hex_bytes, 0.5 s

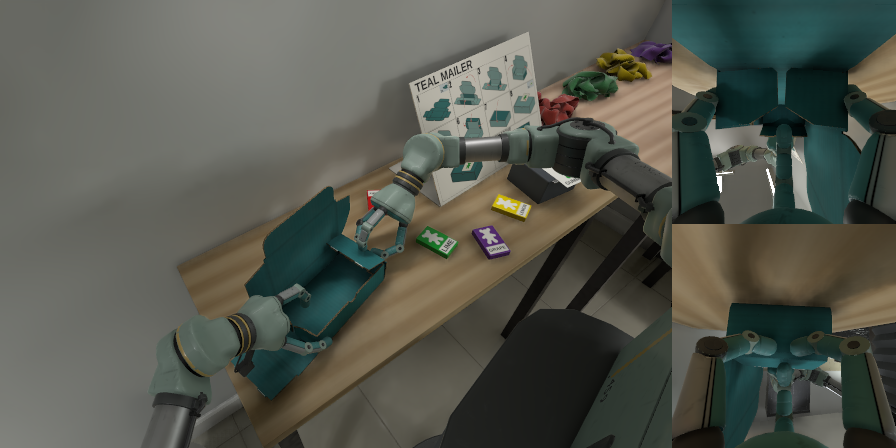R 36 622 490, -55 59 -59, 48 -36 -80, 24, tips 0 -18 132, 14 8 132, -21 13 134. L -82 621 362, 53 58 62, -84 42 34, 87, tips 0 74 145, 62 -41 147, -6 -3 139. Base. Camera 675, -3 74 67, 100 4 0

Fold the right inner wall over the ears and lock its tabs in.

806800805800800800F8A8008247EF7D67E67E983A7DD7DB80080080080080080065380D8B87FF8A471D8186B5744882800800800
